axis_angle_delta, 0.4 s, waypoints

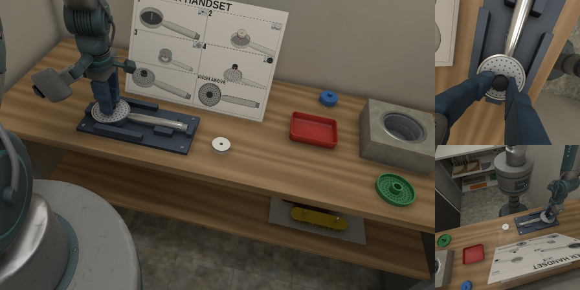R 505 -1 54, 0 1 -100, -98 20 0, 28. Base. Camera -133 -234 642, 67 -7 -74, -1 -100 9

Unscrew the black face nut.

position: 0.4 -1.2 0.1; rotation: 0.00 0.00 1.00 52.1; gripper: 1.8
base: 0.0 0.0 0.0
